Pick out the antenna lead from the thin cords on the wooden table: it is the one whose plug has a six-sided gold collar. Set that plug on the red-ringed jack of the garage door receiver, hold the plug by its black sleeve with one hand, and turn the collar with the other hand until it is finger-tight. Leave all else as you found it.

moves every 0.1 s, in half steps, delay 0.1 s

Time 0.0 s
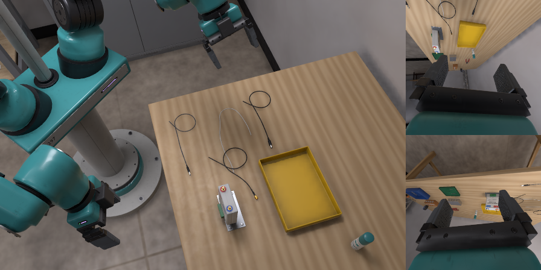C559 R441679300531593481481526595094 L512658398540583460589475538094

hold
R514496506
R535490514500500497494
R561484526497504494500
R583480535498508491495
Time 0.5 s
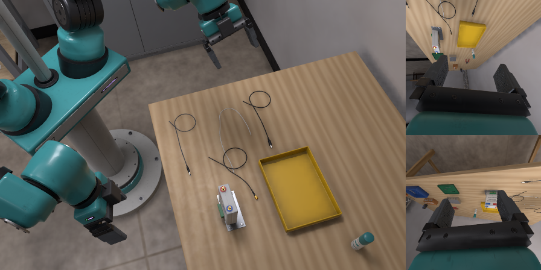C559 R448677303533592480483527595088 L512658398540583460589475538094

R598482543499512490500
R600484542501518489494
R604490543503526489500
R601498543503532489494
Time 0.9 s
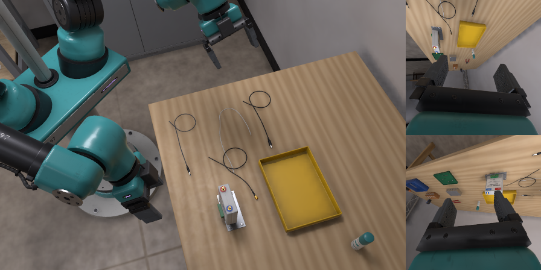C559 R470673312537590476498526596077 L512658398540583460589475538094

R601508543503538486500
R601514543505544485494
R599526540506548483500
R593536537507552480494
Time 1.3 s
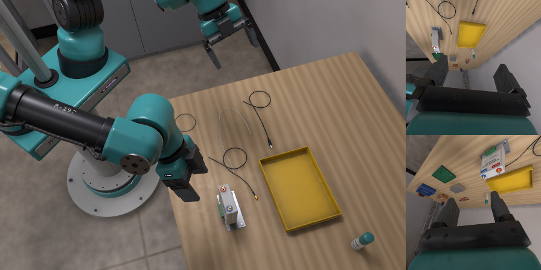C559 R492677321537587467532521592065 L512658398540583460589475538094

R588550534507554480500
R582562534507556480494
R576574531505554479500
R565580527504550480494
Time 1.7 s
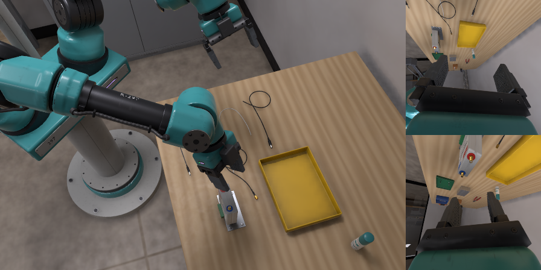C559 R510689328534584457568510573053 L512658398540583460589475538094

R558592523504546483500
R549598518502538485495
R540604515501530489500
R532602514502520493500
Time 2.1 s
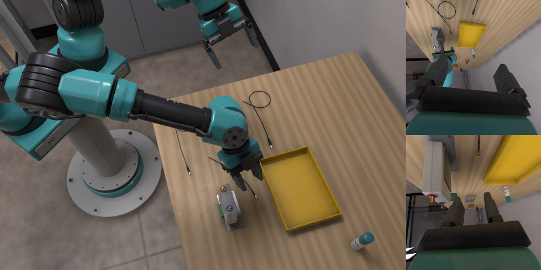C559 R521710332529581450587500550042 L512658398540583460589475538094

R525594513501512499500
R515572505
R508542503
R503518500501500501497
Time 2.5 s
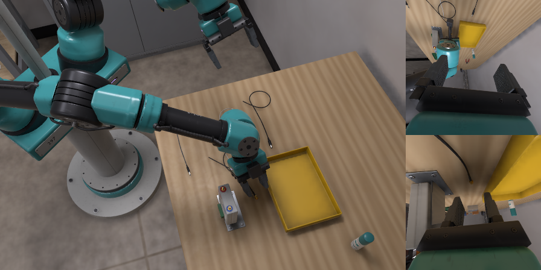C559 R525726334526582449589500545042 L512658398540583460589475538094

hold
hold
hold
hold
R499510501500500500488
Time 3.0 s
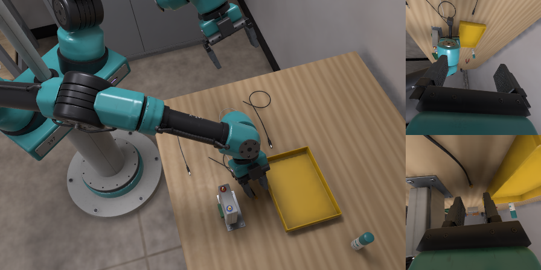C559 R525726334526582449589500545039 L512658398540583460589475538094

R497522503500500500475
R497530503
R497528503500502500500
R497524503
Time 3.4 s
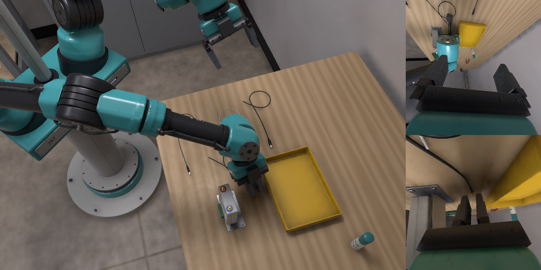C559 R525732334525582449590500544014 L512658398540583460589475538094

R499518501
R500510500
R501506501
hold
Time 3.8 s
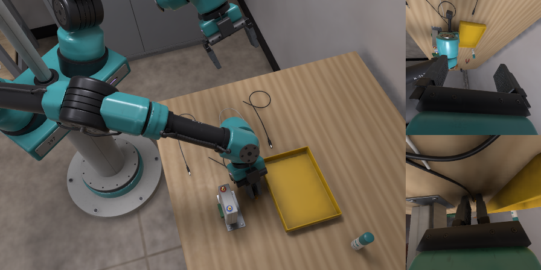C559 R524734335525582449590500544014 L512658398540583460589475538094

R500502500500500500486
hold
hold
hold
hold
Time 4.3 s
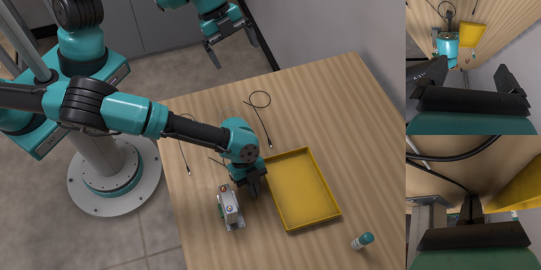C559 R524734335525582449590500544002 L512658398540583460589475538094

hold
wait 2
R501478499499500499500 L504508504497492506500
R501450499496496496500 L505518509495482513493
R501420499479484498500 L507528510491470519500
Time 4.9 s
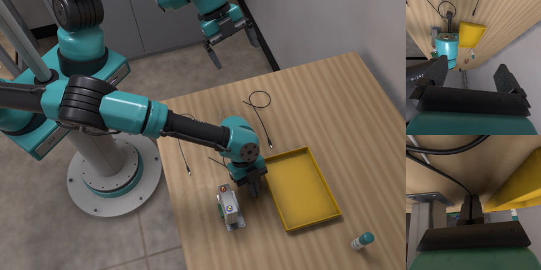C559 R525729334527581448589499545002 L513660399539584461587480544093

R502408496460470504500 L507532510487462525491
R502412496447462507500 L507530507487460525500
R500422494443458509500 L504528502487460525497
R502432496440456511500 L504526499486460526500
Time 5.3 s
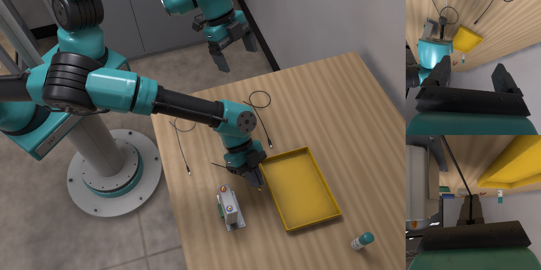C559 R525711333541561432573522564002 L514666400534587464572500569081

R502438496440456514500 L503524497486460526497
R501446499441458516500 L500524494487460525500
R500448497440456514500 L500524492487458525497
R499454499443456514500 L502522490487458525500
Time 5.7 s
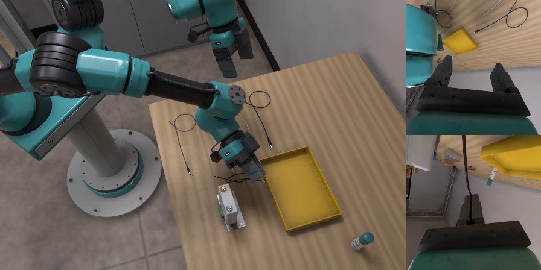C559 R525699332560535428546559566002 L515672399528589465546520587075

R499456501443454514500 L501522489487460525497
R499460501443454514500 L499522487489460526500
R497462500441454513500 L498520486490458525500
R496464498441454513500 L498522483490458525500
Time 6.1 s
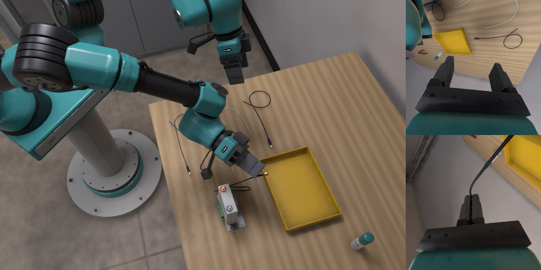C559 R524690332580514442517587545002 L515676396521591465511534594072

R494470503443454511500 L498522480489460526495
R494472503444452510500 L498520480490460525500
R491474502444452507500 L497520479490458525497
R487476501443452506500 L494520476490458525500
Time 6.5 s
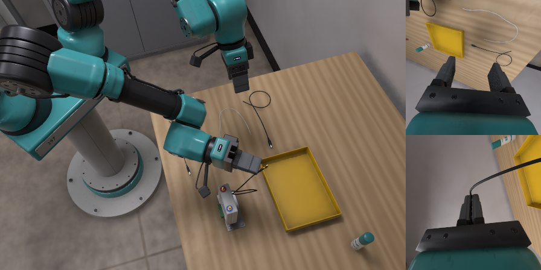C559 R523683333596502471500600507002 L514681392515592463475539588064

R487480501443452503500 L496520474492460527500
R486482499443450500500 L494520470492460527500
R483486499443450500500 L496522469492460527495
R479490498442452499500 L495522464493460528500
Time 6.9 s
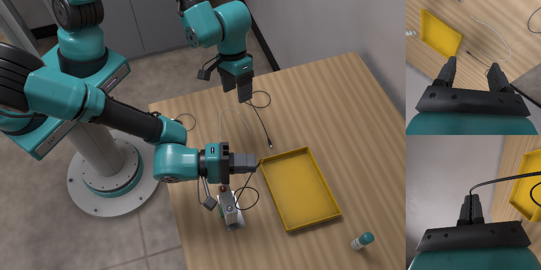C559 R520679333600500507503594465002 L513686386508592461442536573059

R479494498439452496500 L493522463493460528496
R478496496439454493500 L491524457493460528500
R475500493439454493500 L491524451494460529497
R475504490439456493500 L488526446494460529500
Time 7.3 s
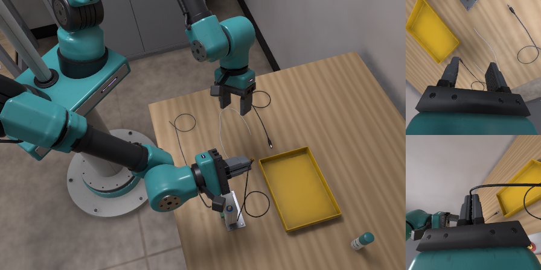C559 R515679333592507539524569432002 L511691376501591458416523549052

R475508490439456493500 L487528441494460529496
R474514489439456493500 L487530436496464528500
R472520487437458493500 L488530430496470525496
R471522486438460494500 L486526431496478520500
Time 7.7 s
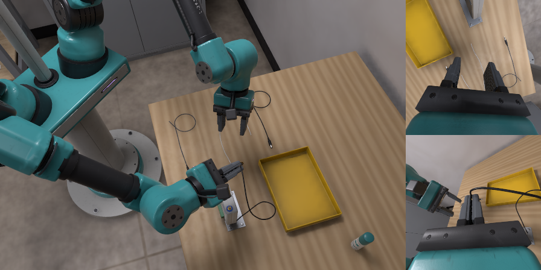C559 R509681331576526559551532420002 L508697363494589455403505524044

R471528483439460496500 L486524431497484514497
R468540480441460497500 L486526429497494508500
R468550480448464502500 L486524431499502501500
R472552485473480506500 L488518446499504499500
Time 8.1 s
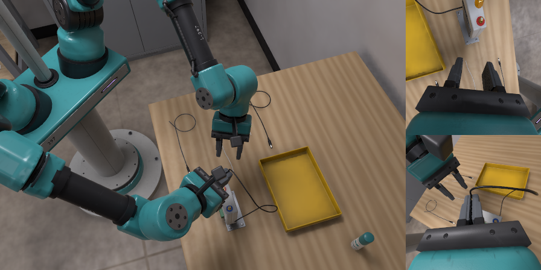C559 R502690328559552562573499432002 L505702348490588453402499518041

R481550488494494508500 L492514461497504497500
R490530495 L495508480
R497510497 L499500493
hold
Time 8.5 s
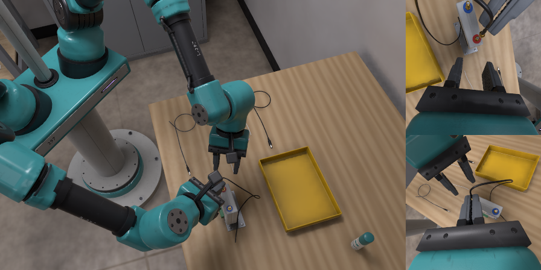C559 R500696326555555562575500434002 L504704342491587452402500520041

hold
hold
hold
hold
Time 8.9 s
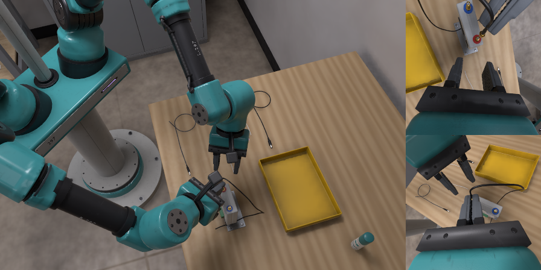C559 R500696326555555562575500434002 L504704342491587452402500520041

hold
hold
hold
R501506501 L499502493500500500495
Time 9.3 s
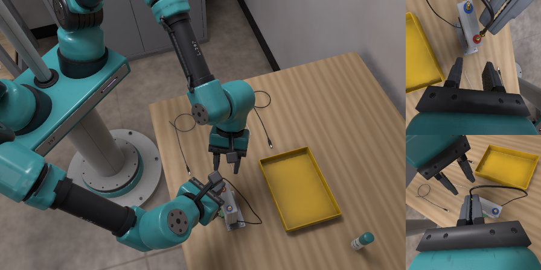C559 R500696326555555562575500434002 L504704342491587452402500520041

R501510501 L498504486500500500490
R503514500 L495504483
R503512500 L495504483500500500497
R501512501 L497504481
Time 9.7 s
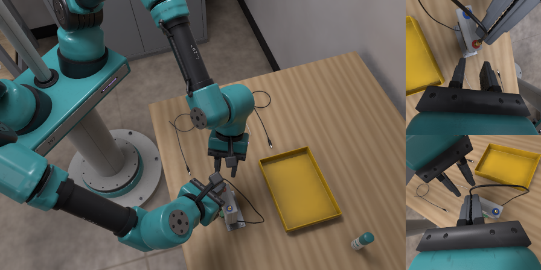C559 R500699326555555562575500434002 L503705339491587452402500520028

R500508500 L497504484
R500506500 L498502491
hold
hold
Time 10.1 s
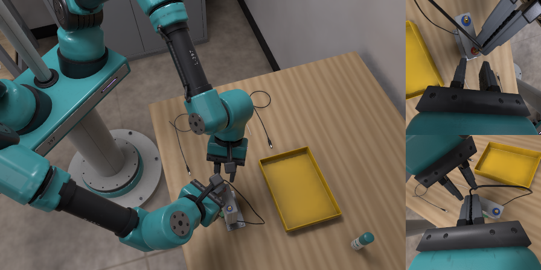C559 R500700327555555562575500434002 L503705337491587452402500520028

hold
R500500500499500501500
R501502499497500503500
R501504499497500503500
R500506500
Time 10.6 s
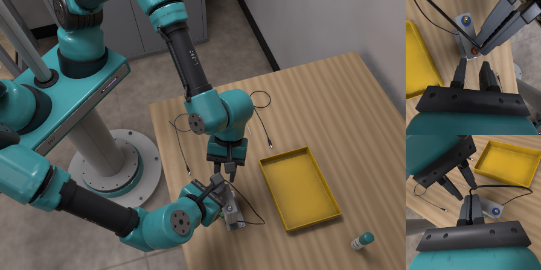C559 R500701326554557561575500434002 L503705337491587452402500520028

R500506500
R500506500
hold
hold
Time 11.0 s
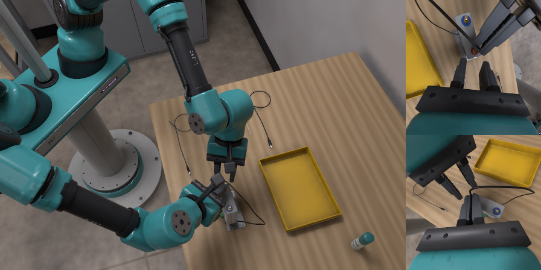C559 R500702327554557562575500434002 L503705337491587452402500520028

hold
hold
L498504489500500500489
L495506480500500500485
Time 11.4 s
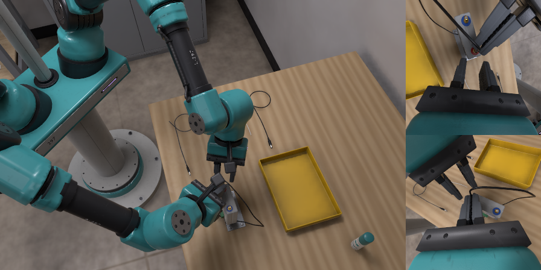C559 R500702327554557562575500434002 L503706336491587452402500520024

L495504480
L499500487
L500500492
L500500497500500500487
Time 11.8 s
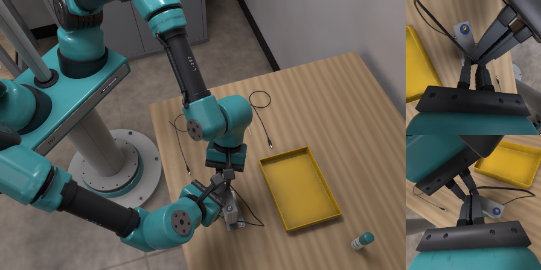C559 R500702327554557562575500434002 L502706333491587452402500520013

hold
hold
hold
L500500500500506500500
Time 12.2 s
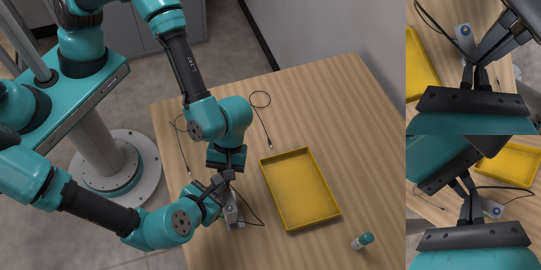C559 R500702327554557562575500434002 L502706333491587452402501520007

L501500499501534501500
L506500497501564501500
L507500496500578500500
L507500493499586499500
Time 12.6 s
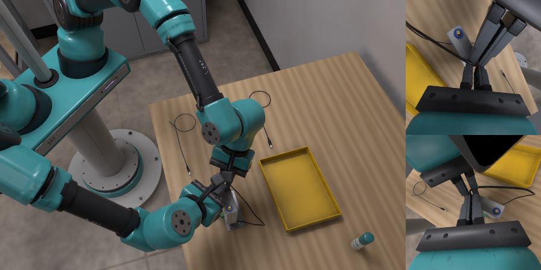C559 R500702327554557562575500434002 L504706332472588460417500556007

L506500492499592499500
L503500492500580500500
L500500494500556500500
L500500497499530499500
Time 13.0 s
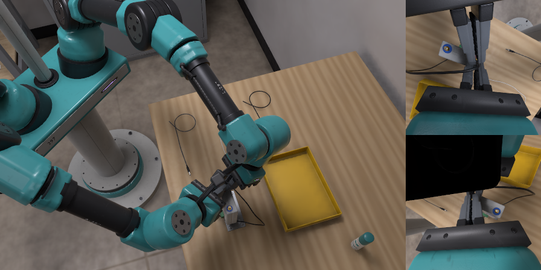C559 R500702327554557562575500434002 L505706330455587481460500592007

hold
hold
L497502503501496501510
L498502504501472501506
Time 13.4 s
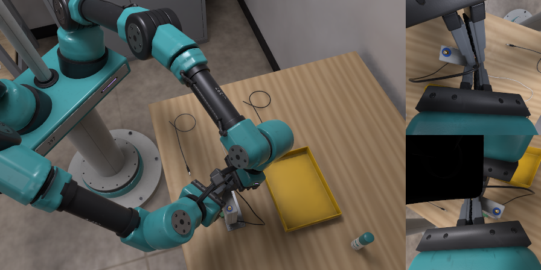C559 R500702327554557562575500434002 L505706330455587482464500593008

L495502507501446499500
L495496510500420497500
R500502500 L491498508500406500500
L491498508499406501500
